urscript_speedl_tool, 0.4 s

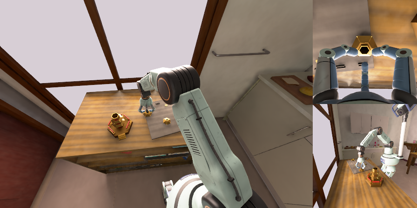R -74 663 494, 0 100 0, -92 0 38, 37, tips 0 -26 133, 23 13 133, -23 14 132. Base. Head -6 50. Camera 715, 0 77 64, 100 0 0

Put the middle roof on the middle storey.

speedl(in_tool([-0.001, -0.001, 0.010, 0.00, 0.00, 0.00]), a=5)
rq_move(188)
set_thumb([0.000, 0.000, 0.000])
set_index([0.000, 0.000, 0.000])
set_middle([0.000, 0.000, 0.000])
set_base([0.000, 0.000, 0.000])
set_head([0.00, 0.00])
